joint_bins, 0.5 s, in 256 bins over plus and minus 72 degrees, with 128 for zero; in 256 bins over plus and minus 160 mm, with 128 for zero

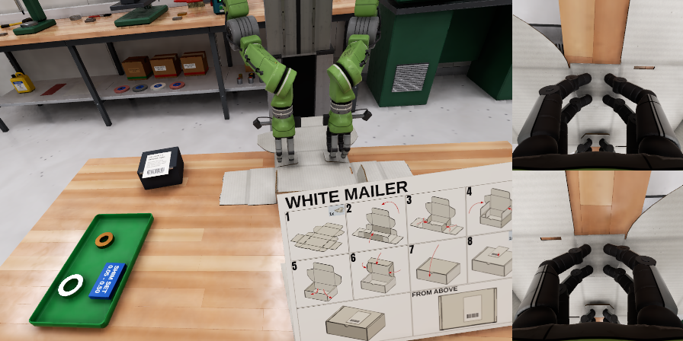R joints -22 -34 54 65 148 103 -10, 358 -85 25, 1 1 -100, -100 0 -1, 17, tips 18 -17 147, 18 16 146, -18 16 146, -18 -15 146. L joints -22 -19 24 88 143 113 -14, 359 81 25, 1 -1 -100, 100 0 1, 18, tips 19 17 147, 18 -17 147, -18 -16 146, -18 16 146. Torso joints 834. Base. Camera 1128 -104 601, -77 -8 -63, -2 99 -10

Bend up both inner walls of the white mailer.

137 114 149 139 115 154 106 34 128 128 128 128 128 128 128 128 128 128 128 128 136 118 149 138 108 161 100 36 128 128 128 128 128 128 128 128 128 128 128 128 128 128 128 128
